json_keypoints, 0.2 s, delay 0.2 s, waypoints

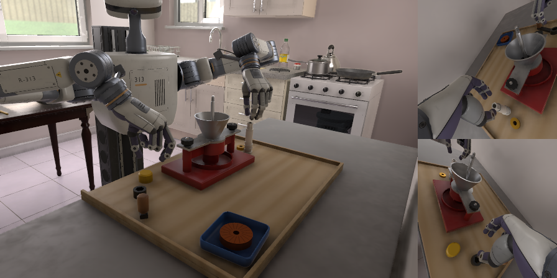R 467 -232 943, -6 7 -100, 73 68 0, 40, tips 15 19 124, 23 74 126, 6 74 125, -10 40 66, -21 39 59. L 467 142 978, 0 -1 -100, -90 43 0, 30, tips 15 -25 124, 24 -70 125, 7 -70 125, -10 -41 66, -21 -39 60. Base. Camera 1004 -589 1210, -66 67 -34, 70 71 3
{"right": {"points": [474.6, -239.9, 1062.5, 445.4, -252.3, 942.9, 489.4, -211.7, 942.9], "thumb": [15.1, 19.4, 124.4], "index": [23.4, 74.2, 125.8], "middle": [5.9, 74.2, 125.2], "ring": [-9.9, 40.1, 66.1], "little": [-21.1, 39.1, 58.6]}, "left": {"points": [466.9, 142.3, 1098.1, 443.8, 152.5, 978.1, 489.4, 130.9, 978.1], "thumb": [15.5, -24.6, 124.3], "index": [23.8, -70.3, 125.1], "middle": [6.6, -69.7, 125.4], "ring": [-9.7, -40.8, 65.9], "little": [-21.3, -38.9, 59.6]}, "base": [0.0, 0.0, 0.000]}

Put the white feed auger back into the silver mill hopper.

{"right": {"points": [467.2, -260.7, 1025.7, 442.1, -278.0, 905.8, 488.0, -238.8, 905.7], "thumb": [15.0, 19.4, 124.4], "index": [23.4, 74.6, 125.2], "middle": [5.7, 73.8, 124.8], "ring": [-10.0, 40.2, 65.6], "little": [-20.7, 39.2, 58.8]}, "left": {"points": [467.3, 141.9, 1093.8, 443.6, 152.9, 973.9, 490.4, 130.7, 973.8], "thumb": [15.6, -23.3, 124.5], "index": [23.5, -70.0, 124.6], "middle": [6.6, -70.2, 125.6], "ring": [-9.8, -40.1, 65.6], "little": [-21.1, -38.8, 59.8]}, "base": [0.0, -0.6, 0.000]}
